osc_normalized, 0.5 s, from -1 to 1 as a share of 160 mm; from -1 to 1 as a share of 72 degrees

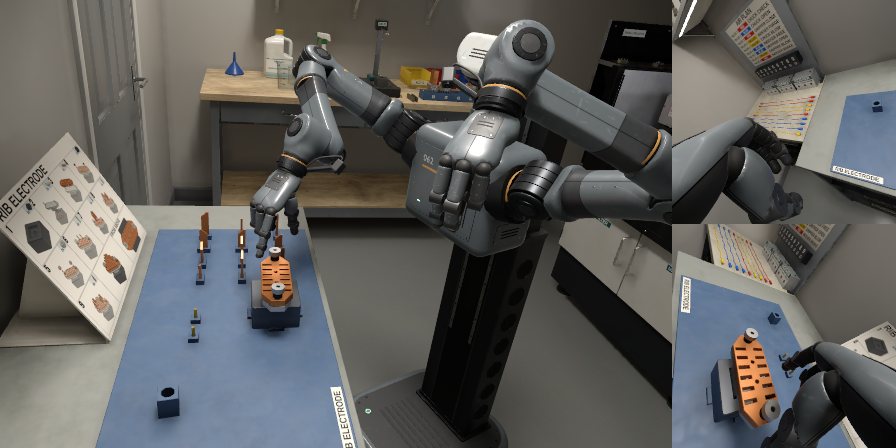R 545 -31 149, 0 0 -100, 92 39 0, 71, tips 17 -13 122, 29 105 124, 6 44 75, -13 40 67. L 474 355 375, -1 0 -100, -88 -47 1, 35, tips 17 -21 124, 26 -72 125, 6 -72 124, -13 -40 67. Base. Camera 938 779 650, -49 -74 -45, -85 51 9

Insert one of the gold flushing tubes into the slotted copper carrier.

[0.182, 0.017, 0.120, 0.000, 0.000, 0.000, 0.13, -0.003, 0.131, 0.011, -0.014, -0.131, 0.005, 0.000, 0.000, 0.000, 0.000, 0.000, 0.000, 0.000, 0.000, 0.000, 0.000, 0.000, 0.000, 0.28, 0.000, 0.000, 0.000, 0.000, 0.000, 0.000, 0.000, 0.000, 0.000, 0.000, 0.000, 0.000, 0.000, 0.000, 0.000]
